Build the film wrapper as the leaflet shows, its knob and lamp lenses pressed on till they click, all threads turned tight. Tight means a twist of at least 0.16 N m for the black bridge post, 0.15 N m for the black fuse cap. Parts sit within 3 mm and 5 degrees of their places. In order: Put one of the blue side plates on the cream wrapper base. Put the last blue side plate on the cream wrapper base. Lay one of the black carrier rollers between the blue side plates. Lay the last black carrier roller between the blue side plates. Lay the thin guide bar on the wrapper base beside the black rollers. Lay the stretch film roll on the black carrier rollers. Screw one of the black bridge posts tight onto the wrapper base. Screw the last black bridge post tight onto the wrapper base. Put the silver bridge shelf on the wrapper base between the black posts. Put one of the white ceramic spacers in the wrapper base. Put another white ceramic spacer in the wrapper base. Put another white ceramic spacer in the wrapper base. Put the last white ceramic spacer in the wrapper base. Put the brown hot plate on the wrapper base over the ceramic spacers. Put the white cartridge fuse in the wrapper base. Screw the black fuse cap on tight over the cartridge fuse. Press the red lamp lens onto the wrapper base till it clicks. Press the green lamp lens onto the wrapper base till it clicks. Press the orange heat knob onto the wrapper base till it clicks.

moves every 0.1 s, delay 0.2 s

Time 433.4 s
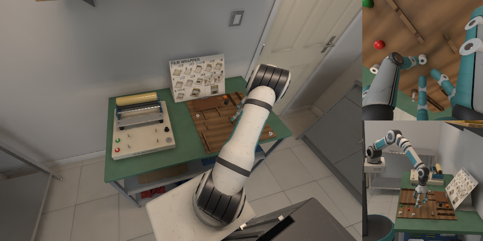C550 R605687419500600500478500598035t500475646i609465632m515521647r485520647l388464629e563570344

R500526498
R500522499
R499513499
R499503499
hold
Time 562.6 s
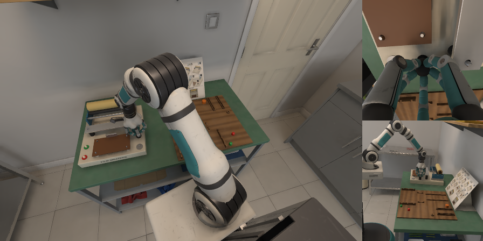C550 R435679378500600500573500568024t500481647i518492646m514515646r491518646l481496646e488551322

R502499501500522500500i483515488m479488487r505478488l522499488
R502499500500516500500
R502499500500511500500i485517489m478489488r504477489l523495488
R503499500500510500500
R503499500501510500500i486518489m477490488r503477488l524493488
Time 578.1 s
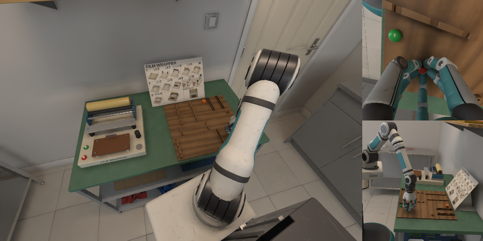C550 R582697389500600500536500593016t500484646i515495647m510513647r491513647l485495647e554554333

Rt500512494i483507490m489486490r512484489l515505491
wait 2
R500487499l514505492
R498474499
R493465498
R485463495500499500500
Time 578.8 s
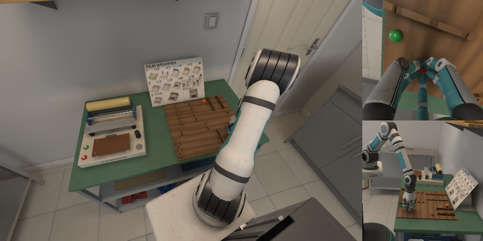C550 R582695389500600500536500593014t500485646i514495647m509512647r491512648l486495646e554553332

R475461494500498500500
R466462492500497500500t500513493i482507489m489485489r513483487l515505491
R458471490500497500500t500514492i480507487m488483487r514481485l517505489
R453481489499497500500t500515491i478508486m486481486r515479484l519506488
R450491489499497501500l518506488
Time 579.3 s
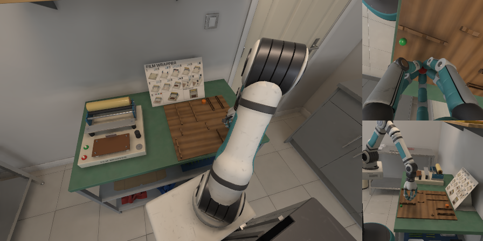C550 R572676387500600501533499594014t500486646i514495647m509512647r491512648l486495646e544541320

R448496489500497501500m487482486
R448499489
R448500488500498501500
R448500488500497501500
R448499489500497501500
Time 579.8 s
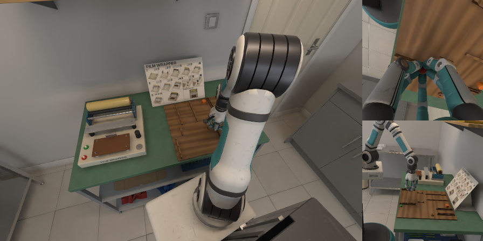C550 R545671381501600500529500596013t500486646i514495647m508512647r491511647l486495646e533536311

R448499489500497501500
R448499488
R448500488500498501500
R448500489500497501500
R448500489500497501500
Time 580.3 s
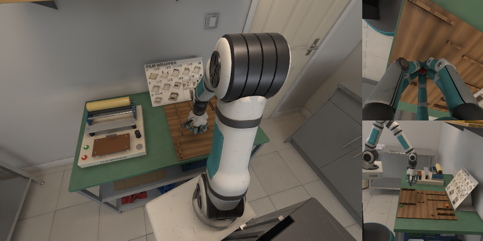C550 R518671375500600500524499597013t500486646i514495647m508512647r491511647l486495646e524534306

R448499489499497501500t500516490i478508485r516480483l517506489
R449499489499497501500
R449500489500498501500
R448500489500498501500
R448499489500497501500
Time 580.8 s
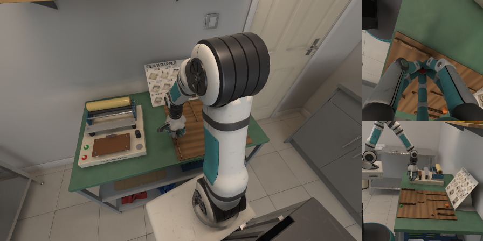C550 R490671369501600500519500598013t500486646i514495647m508512647r491512647l486495646e516534305

R448499490500497501500
R448499489500497501500
R449500489
R449499489500498501500
R449499489500497501500
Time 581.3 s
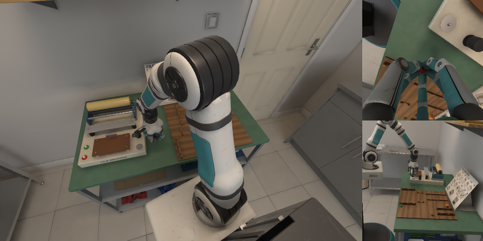C550 R462671363501600500514499599013t500486646i514495647m509512647r491512647l486496646e506536306

R449499489499497501500
R449499489499497501500i478509485r516479482l516506490
R449499489500497501500
R449499489
R449499489500498501500
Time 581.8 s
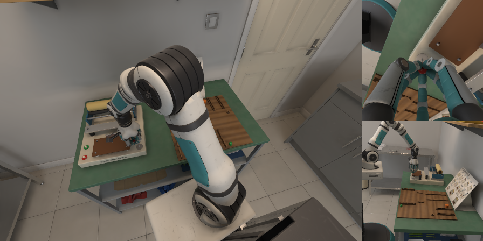C550 R434671357501600500510500600013t500486646i514495647m509512647r491512647l486496646e493542308

R449499489500497501500
R449499488500497501500
R449499488500497501500
R450500489500497501500
R450503489500497501500
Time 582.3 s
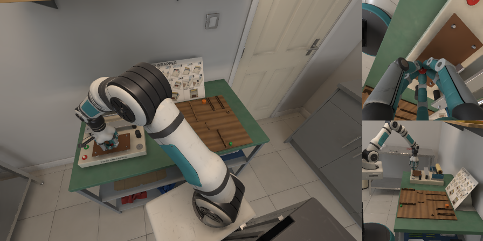C550 R406671351501600500505500600013t500486646i514495647m509512647r491512647l486496646e478551308

R450506489500498501500
R453512489500498501500t499516490m486483486l515505491
R457518490500497501500
R467519492
R477515494500499501500
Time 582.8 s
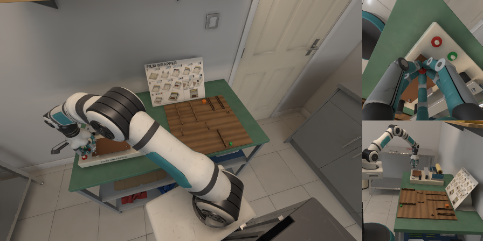C550 R379674346500600500500500600013t500486646i514495647m508512647r491512647l486496646e462566308

R489508497500499501500
hold
hold
hold
hold
